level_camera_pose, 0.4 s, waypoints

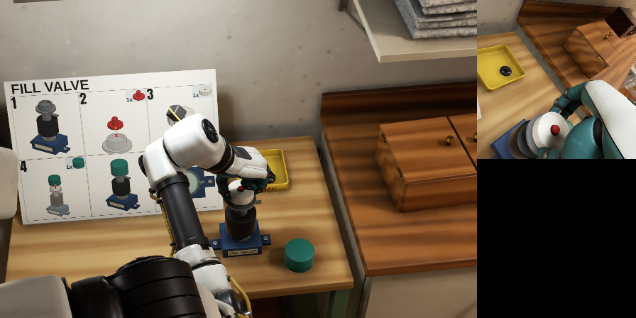R 7 1026 933, -1 100 1, 86 1 51, 42, tips 16 18 124, 24 75 125, 6 74 125, -10 42 56, -22 42 51. Base. Camera 1187, 0 71 70, 100 0 0
R502756483499600501586501551042t500500500i500500500m500500500r500500500l500500500 B500500500

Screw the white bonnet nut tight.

R502756483500600501600500496043t501498500i499502500m500502500r500499501
